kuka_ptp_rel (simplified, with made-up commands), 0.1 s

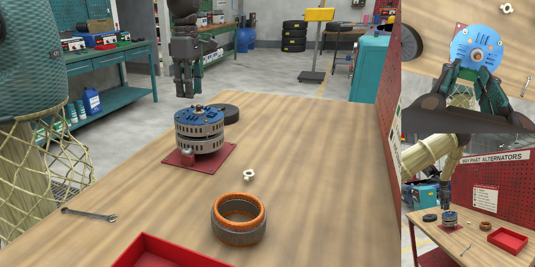R joints 133 32 37 112 -62 -57 75, 689 -177 199, 0 -1 -100, -36 -93 1, 39. Torso joints 701. Camera 802 -954 424, -10 90 -42, 100 9 -4

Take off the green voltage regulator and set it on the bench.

PTP_REL {A1 -1.77, A2 -1.37, A3 1.36, A4 -2.34, A5 0.31, A6 -0.47, A7 -0.05}
GRIP(24.2)
